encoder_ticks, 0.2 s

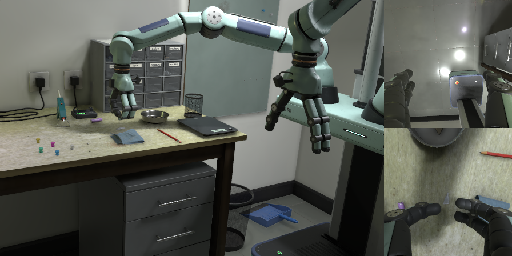R joints 28 63 12 44 -55 81 -131, 725 -530 49, 1 0 -100, -9 100 0, 27, tips 0 -26 159, 15 24 160, -15 24 160. L joints -20 30 -21 102 -28 60 83, 580 235 199, 0 0 -100, 0 -100 0, 152, tips 0 92 177, 15 -91 178, -15 -91 178. Torso joints 482. Camera 1405 999 532, -53 -80 -29, -84 54 6
2367,2759,2190,2546,1426,2972,557,27,0,-26,159,15,24,160,-15,24,160,1821,2392,1807,3205,1726,2726,2996,152,0,92,177,15,-91,178,-15,-91,178,482

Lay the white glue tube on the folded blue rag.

2371,2773,2188,2543,1430,2956,579,27,0,-25,159,15,24,160,-15,24,160,1821,2392,1807,3204,1726,2727,2995,152,0,92,177,15,-91,178,-15,-91,178,482
